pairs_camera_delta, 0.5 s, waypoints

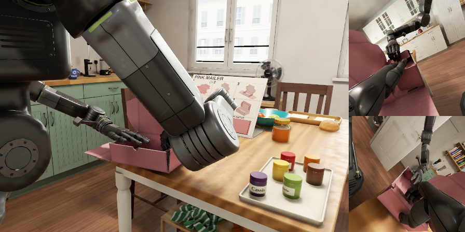R 4 111 822, -13 87 47, -92 -29 27, 46, tips 15 19 124, 21 82 125, 4 79 125, -12 76 122, -28 78 109. L -183 146 912, 32 93 -16, -81 36 46, 28, tips 55 -104 74, 26 -141 101, 4 -154 101, -17 -145 98, -40 -123 85. Base. Camera 353, 1 -97 -22

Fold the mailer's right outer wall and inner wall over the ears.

R: position x=-3 y=+14 z=+7 rotation rx=-5.5 ry=+2.9 rz=-8.7 grip=-5 thumb thumb_x=-1 thumb_y=+4 thumb_z=+0 index index_x=+0 index_y=+0 index_z=+0 middle middle_x=+0 middle_y=+0 middle_z=+0 ring ring_x=+0 ring_y=+0 ring_z=+0 little little_x=+0 little_y=+0 little_z=+0 | L: position x=+0 y=+1 z=+0 grip=+1 thumb thumb_x=-1 thumb_y=+0 thumb_z=+0 index index_x=+1 index_y=-2 index_z=-4 middle middle_x=+0 middle_y=+1 middle_z=+0 ring ring_x=+0 ring_y=+1 ring_z=+0 little little_x=+0 little_y=+0 little_z=+0 | base forward=+0 left=+0 turn_left=+0.0
